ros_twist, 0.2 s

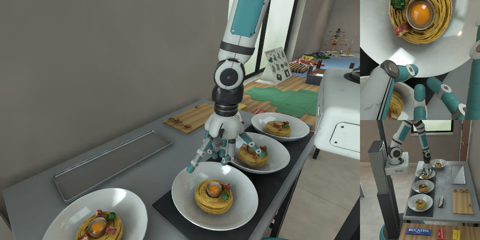R 359 120 91, 0 1 -100, 76 -65 0, 21, tips 0 -18 147, 110 -36 132, 11 15 147, -11 15 147, -113 -37 129. Base. Camera 201 557 456, 51 -73 -46, -83 -56 -3

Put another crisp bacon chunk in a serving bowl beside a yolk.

twist: {linear: {x: 0.147, y: -0.199, z: 0.001}, angular: {x: -0.02, y: 0.02, z: 0.26}}
gripper: {position: 0.021}
thumb: {thumb_x: 0.000, thumb_y: 0.000, thumb_z: 0.000}
index: {index_x: 0.000, index_y: 0.000, index_z: 0.000}
middle: {middle_x: 0.000, middle_y: 0.000, middle_z: 0.000}
ring: {ring_x: 0.000, ring_y: 0.000, ring_z: 0.000}
little: {little_x: 0.000, little_y: 0.000, little_z: 0.000}
cmd_vel: {linear: {x: 0.000, y: 0.000}, angular: {z: 0.00}}
